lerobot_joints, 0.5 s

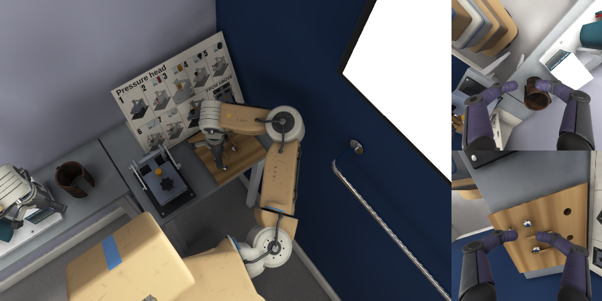R joints 113 39 -116 101 -74 14 160, 407 -306 887, 0 0 -100, 98 -18 0, 27, tips 0 -22 130, 0 21 131. L joints 134 22 -118 98 -75 37 35, 402 215 1023, 0 -1 -100, 59 81 0, 27, tips 0 22 130, 0 -22 131. Torso joints 448. Base. Camera -76 -118 2080, 37 -17 -91, -42 -91 0
{"right_j1.pos": 113.4, "right_j2.pos": 38.5, "right_j3.pos": -116.4, "right_j4.pos": 100.6, "right_j5.pos": -74.5, "right_j6.pos": 13.9, "right_j7.pos": 160.4, "right_grip.pos": 21, "right_thumb_x.pos": 0.0, "right_thumb_y.pos": -22.0, "right_thumb_z.pos": 130.2, "right_index_x.pos": 0.0, "right_index_y.pos": 21.4, "right_index_z.pos": 130.5, "left_j1.pos": 134.4, "left_j2.pos": 22.3, "left_j3.pos": -117.5, "left_j4.pos": 97.7, "left_j5.pos": -75.0, "left_j6.pos": 36.7, "left_j7.pos": 34.8, "left_grip.pos": 21, "left_thumb_x.pos": 0.0, "left_thumb_y.pos": 21.6, "left_thumb_z.pos": 130.2, "left_index_x.pos": 0.0, "left_index_y.pos": -21.7, "left_index_z.pos": 131.0, "t1.pos": 447.6, "forward.pos": 0.0, "left.pos": 0.0, "turn_left.pos": 0.0}

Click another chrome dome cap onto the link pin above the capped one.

{"right_j1.pos": 108.0, "right_j2.pos": 38.4, "right_j3.pos": -117.3, "right_j4.pos": 99.6, "right_j5.pos": -71.0, "right_j6.pos": 9.0, "right_j7.pos": 160.1, "right_grip.pos": 22, "right_thumb_x.pos": 0.0, "right_thumb_y.pos": -21.9, "right_thumb_z.pos": 130.2, "right_index_x.pos": 0.0, "right_index_y.pos": 21.8, "right_index_z.pos": 130.0, "left_j1.pos": 134.3, "left_j2.pos": 22.3, "left_j3.pos": -117.5, "left_j4.pos": 97.7, "left_j5.pos": -75.0, "left_j6.pos": 36.7, "left_j7.pos": 34.8, "left_grip.pos": 21, "left_thumb_x.pos": 0.0, "left_thumb_y.pos": 21.1, "left_thumb_z.pos": 130.2, "left_index_x.pos": 0.0, "left_index_y.pos": -21.1, "left_index_z.pos": 130.9, "t1.pos": 447.6, "forward.pos": 0.0, "left.pos": 0.2, "turn_left.pos": 0.0}
